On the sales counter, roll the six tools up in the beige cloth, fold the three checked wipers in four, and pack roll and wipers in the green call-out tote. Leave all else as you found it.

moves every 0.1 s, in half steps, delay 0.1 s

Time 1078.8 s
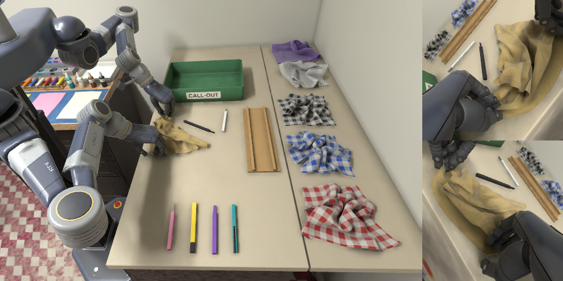C544 R438657402499600499590501543024t515527624i521566625m504566625r487567622l473569609e430609313 L444658449499600500408499538000t516460625i521448626m506451626r488453622l472451609e404596536

Rm500495500r500495500l500495500
Rt500503501i500496501m500495500r500495500l500495500
Rm500495500r500495500l500495500
Rt500503500i500495500m500495500r500495500l500495500
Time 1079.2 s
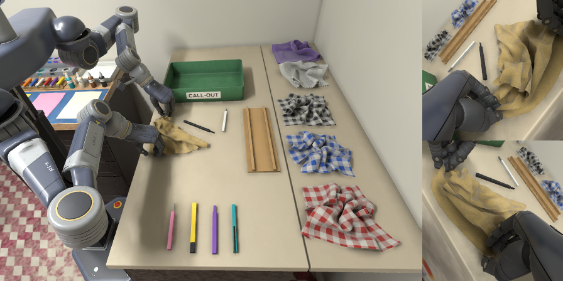C544 R438657401499600499590501543015t515531625i521561626m504559625r487560622l472562609e430609313 L444658449499600500408499538000t516460625i521448626m506451626r488453622l472451609e404596536

Rt500505500i500493500m500495500r500495500l500495500
Rt500506500i500493500m500495500r500495500l500495500
Ri500494500m500495500r500495500l500495500
Rt500505500i500492499m500495500r500495500l500495500
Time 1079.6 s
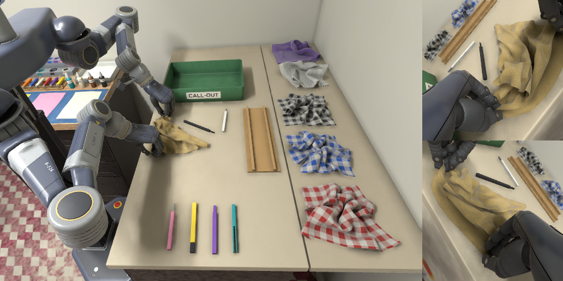C544 R438657401499600499590501543004t515535625i521555626m504554626r487555622l472557609e430609313 L444658449499600500408499538000t516460625i521448626m506451626r488453622l472451609e404596536

Rt500506500i500493499m500495500r500495500l500495500
Rm500495500r500494500l500494500
Rt500507500
Rt500508499i500497499
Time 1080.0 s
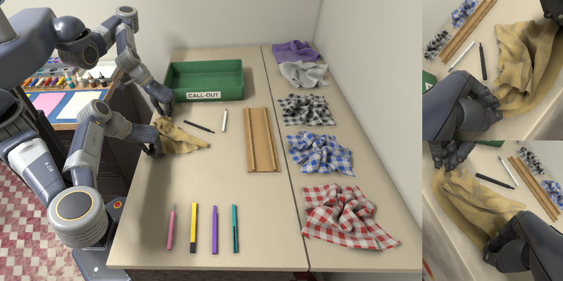C544 R438657401499600499590501543000t515538626i521549625m504549626r487549622l472551610e430609313 L444658449499600500408499538000t516460625i521448626m506451626r488453622l472451609e404596536

Ri500499500
Rt501519493i499491497m500494497
Rt503532484i498483492m501490494
Rt505540476i497476488m501488493
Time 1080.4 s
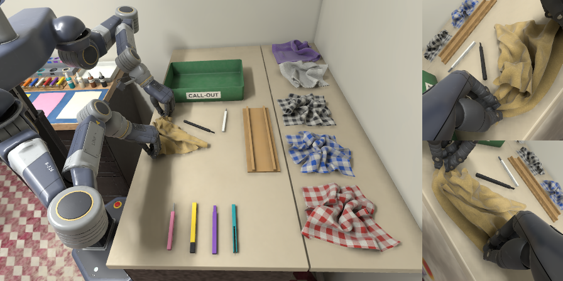C544 R438657402499600499590501543000t515544625i521551626m505546625r487547622l472549609e430609313 L444658449499600500408499538000t516460625i521448626m506451626r488453622l472451609e404596536

hold
Rt505535478
Rt505534479
hold
hold
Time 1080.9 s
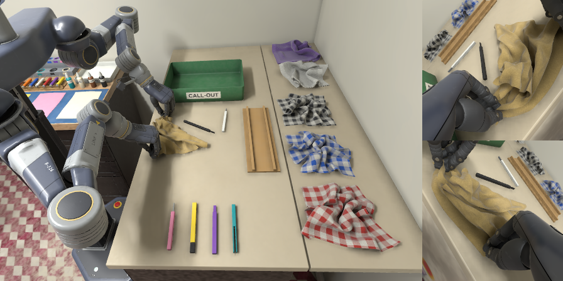C544 R438657402499600499590501543000t514547623i522551626m504545625r487547622l472549609e430609313 L444658449499600500408499538000t516460625i521448626m506451626r488453622l472451609e404596536

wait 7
R500494498 L498498498
R502490496502500498500 L500492498500500500500
R504482492502502498500 L500484498498502498500
R506474488502504498500 L500474496
R506466488502506496500e494478490 L500464496498502496500
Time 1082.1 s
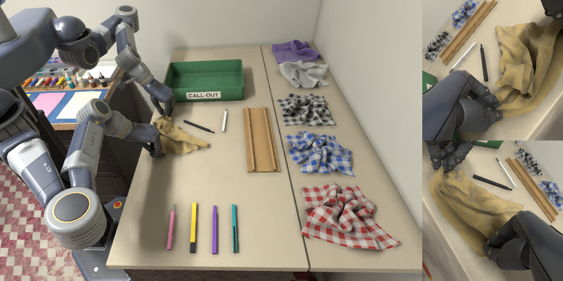C544 R439655401500600500591500542000t514547623i522551626m504545625r487547622l472549609e429608312 L445656449499600500408500539000t516460625i521447626m506451626r488453622l472451609e404595537

R509462486502506496500t501496501i499499499m500505500r500504500l500502500 L502460494
R513460484502506496500l500504500 L504458496498502496500
R513460484500508496500m500505501 L504458494498504496500
R510464488500506498500t503525488i498483493m500496498 L502464496e496474496
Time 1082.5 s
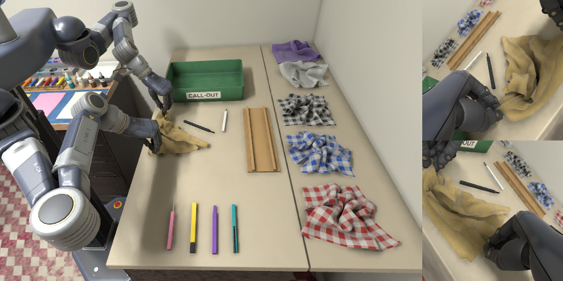C544 R442646397503600502593497537000t515544624i521553626m504548624r487550622l472551609e427603309 L446646448503600498409503540000t516460625i521447626m506451626r488453622l472452609e402589537

R508470490502504498500t504531484i498480491m501493496 L502470498500502498500e496476498
R504480492502504498500t502520491i499487495m500496498 L502478498e496488502
R500488494t501506497i500492497m500499499 L500486498498500498500e496496500
R500494498t500499500i500496499m499501501
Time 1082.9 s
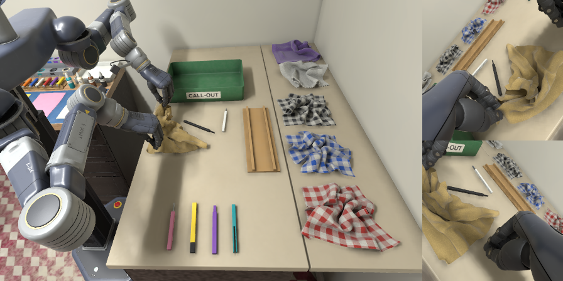C544 R444640396504600502594495534000t515548623i521553626m505549625r487551622l472553609e426601307 L447641448504600498409504542000t516460625i521447626m506451626r488453622l472452609e402585536

Rt500497500i500497499
Rt500499499m500501501
hold
Rt500502499m500501500
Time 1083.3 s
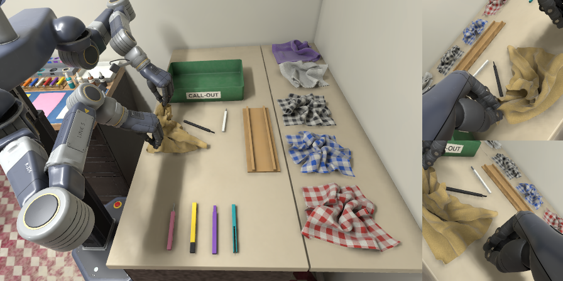C544 R445640395504600502594495534000t515544623i522553626m504549625r487551622l472553609e426601307 L447640448504600497409505541000t516460625i521447626m506451626r488453622l472452609e401585537

hold
hold
hold
hold
hold
hold
hold
Rt500501499
hold
Rm500499500
hold
hold
hold
hold
hold
Rt500502500
hold
hold
hold
Rt500502499
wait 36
Ri500497499
hold
hold
R496500502500502500500t500499500i500501500m500503500r500503500l500502500
R496504504t500489501i501509501m500509500r500511501l499508501
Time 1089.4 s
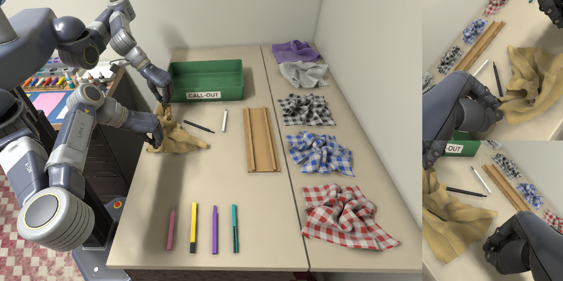C544 R445640395504600502594495534000t514543623i522552626m504549625r487551622l472553609e426601308 L447640447504600497409505541000t516460625i521447626m506451626r488453622l472452609e401585537

R496510510498502500500t500480502i500516501m499518501r500516500l500517500
R493516514498504502500t500479501i500520500m500520501r500519500l501518500
R491520520498506504500i499514499m501514500r500512499l501513499
R489526524498506504500i499507499m501508500r500507500l501507499
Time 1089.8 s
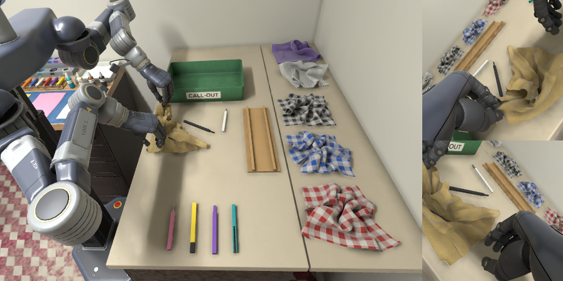C544 R444642397504600501595496532023t514527624i523566627m503565626r487566622l472567610e429601311 L447640447504600498409505541000t516460625i521447626m506451626r488453622l472452609e401585537

R489528526498506504500
R489528526498506504500m500501500l500502500e531502539
R491526522t500500501i499499500e523504535
R493526520500502500500
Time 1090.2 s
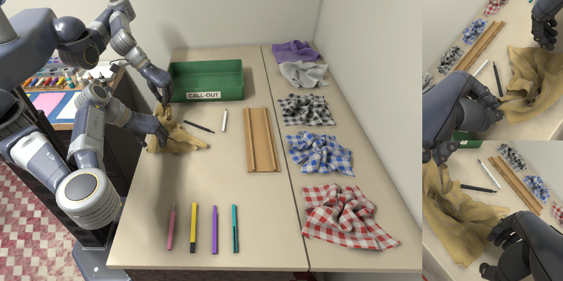C544 R442649404500600499596500527037t514520624i522573626m504572626r487573622l472575609e437603322 L447640448504600497409505541000t516460625i521447626m506451626r488453622l472452609e401586537

R493524516 L498498498
R496522510
R496520506
R496516502
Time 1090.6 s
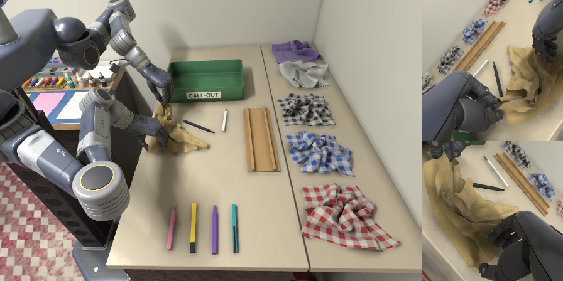C544 R441654407500600500596500527036t515521625i521572626m504572625r487573622l472575609e439606325 L447640447504600497409505541000t516460625i521447626m506451626r488453622l472452609e401586537

R498510500
R498508500
hold
hold
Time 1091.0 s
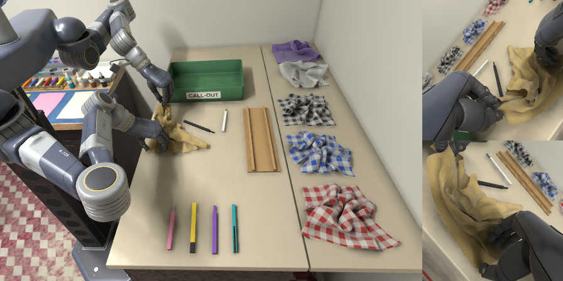C544 R441657407500600500596500527036t514521625i521572626m504572625r487573622l472575609e439607325 L447640447504600497409505541000t516460625i521447626m506451626r488453622l472452609e401586537

R498500498
hold
R498500498
R498502498
hold
R498502500
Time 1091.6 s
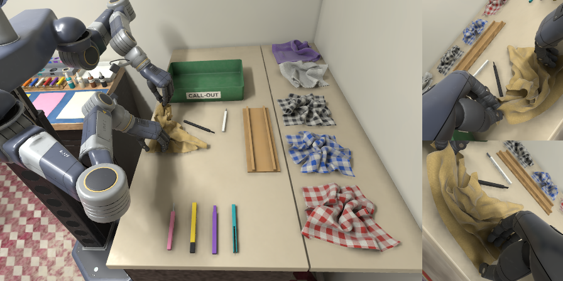C544 R441657407500600500596500527036t515521625i521572626m504572625r487573622l472575609e439607325 L447640447504600497409505541000t516460625i521447626m506451626r488453622l472452609e401586537

R498502500
hold
R498502498
Rt501501499
hold
Rt501501499
Rm500501500
Rt500503500i500495500m500496500r500495500l500496500
R498502500i500494500m500495500r500494500l500495500
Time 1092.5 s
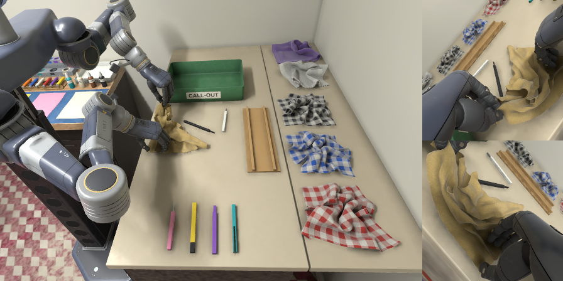C544 R441658407500600500596500527035t515522624i521572626m504572625r487573622l472575609e439608325 L447640447504600497409505541000t516460625i521447626m506451626r488453622l472452609e401586537

Rt500503501i500494500l500495500
R496504498500500502500t500503501i500493500m500495500r500494500l500495500
R496504498t500504500i500493499m500495500r500494500l500495500
Rt500505500i500493500m500495500r500494500l500495500
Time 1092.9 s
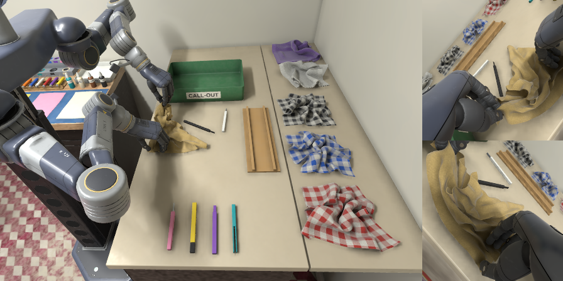C544 R441658407500600500596500527027t515525625i521566626m504567625r487566622l472569609e439608325 L447640447504600497409505541000t516460625i521447626m506451626r488453622l472452609e401586537

Rt500506500i500494500m500495500r500494500l500495500
Ri500495500m500495500r500494500l500495500
Rt500505500i500494500m500495500r500494500l500495500
Rt500506500i500494500m500495500r500494499l501495500
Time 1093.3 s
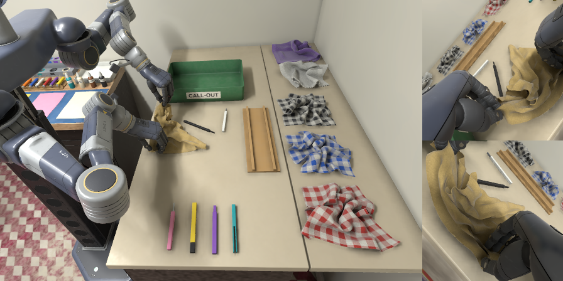C544 R441658407500600500596500527014t515530625i521558626m504560625r487559622l472563609e439608325 L447640447504600497409505541000t516460625i521447626m506451626r488453622l472452609e401586537

Rt500506500i500494500m500495500r500494499l501495500
Rt500506500i500493499m500495500r500494500l500495500
R498502498t500506499i500494498m500495500r500495500l500495500
Rt500507499m500495500r500496500l500495500
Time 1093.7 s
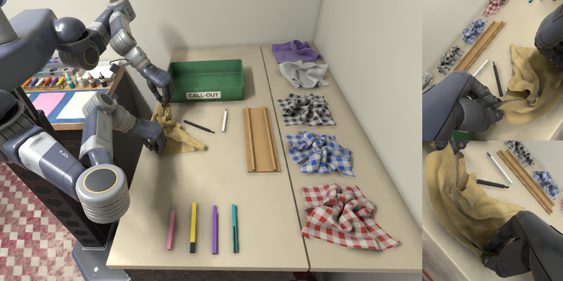C544 R441658407500600500596500527003t515535625i521552626m504554625r487551621l473557609e439608325 L447640447504600497409505541000t516460625i521447626m506451626r488453622l472452609e401586537

R498504498t500503499m500495500l500495500
Rt500503499i500498499l500495500
Rt502518494i499492497m500497498
Rt503532486i498484493m501494495
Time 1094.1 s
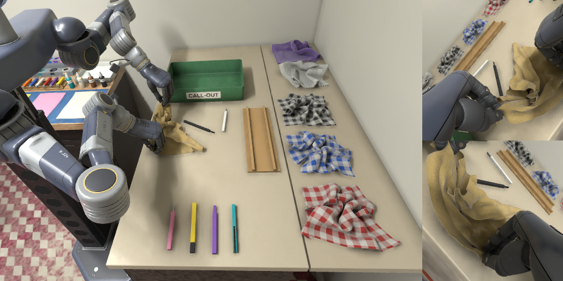C544 R441657407500600500596500527000t515535625i521550625m504549626r487547622l472551609e439608325 L447640447504600497409505541000t516460625i521447626m506451626r488453622l472452609e401586537

R498506500t505541478i498478489m501491494
hold
hold
R498504498
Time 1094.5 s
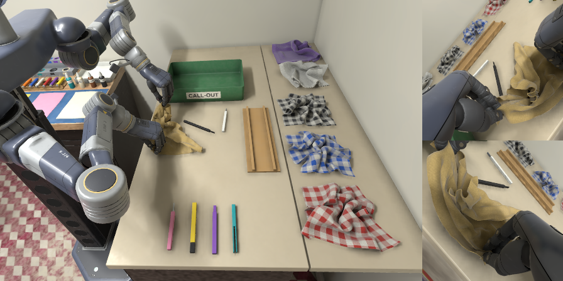C544 R441658407500600500596500527000t515539624i521551626m505550625r487547621l472549609e439608325 L447640448504600497409505541000t516460625i521447626m506451626r488453622l472452609e401586537

Ri498478489
hold
hold
hold
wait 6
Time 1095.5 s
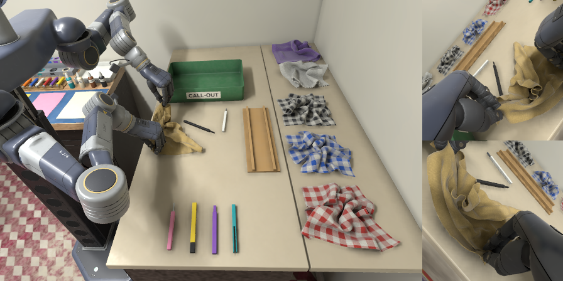C544 R441658407500600500596500527000t515539624i521551626m505550625r487547621l472549609e439608325 L447640447504600497409505541000t516460625i521447626m506451626r488453622l472452609e401586537

hold
R498500498 L498498498
R498496496 L500496496
R498488494 L500494496
R498478494 L500494494500500498500
R500472490 L500494494
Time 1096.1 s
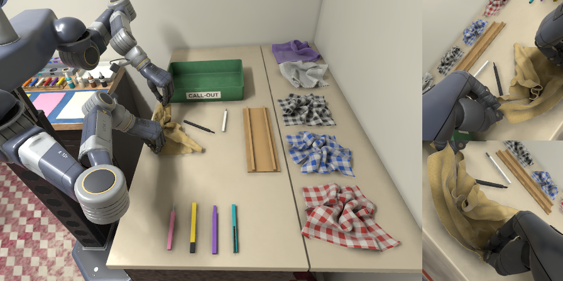C544 R441656406500600500596500527000t515539624i521551626m505550625r487547621l472549609e438607324 L447639447504600497409505541000t516460625i521447626m506451626r488453622l472452609e402585536

R505468486e491478482 L502492492
R507466480500498498500 L504490490500500498500
R509466476500496496500 L504490490
R509464472502496494500 L502490490500500498500e514506497
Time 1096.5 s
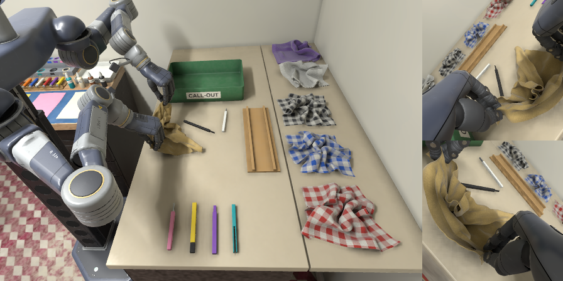C544 R443649403501600500596499528000t515539624i521551626m505550625r487547621l472549609e436603320 L448638445506600498409506541000t516460625i521447626m506451626r488453622l472452609e404584535

R509462470502496494500 L502490490e516516499
R511462470502496494500 L504490492498500498500e512516496
R511464472502496494500 L504490492e514516497
R509468474502496494500 L502492494500500498500e514512495
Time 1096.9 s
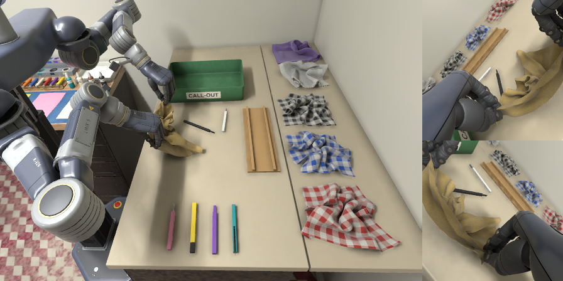C544 R446640397505600501595495531000t515539624i521551626m505550625r487547621l472549609e430600311 L450636444507600497409508541000t516460625i521447626m506451626r488453622l472452609e407586534

R509474478500496496500 L500494494
R505480484500498498500 L500496496
R502486490502498498500
L498498498
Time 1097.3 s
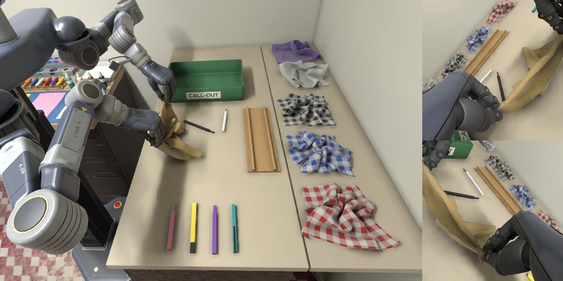C544 R448635393508600502594492533000t515539624i521551626m505550625r487547621l472549609e424599305 L450635443508600497409508541000t516460625i521447626m506451626r488453622l472452609e410587534

hold
hold
hold
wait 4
R500492494500500498500 L500492494498500498500
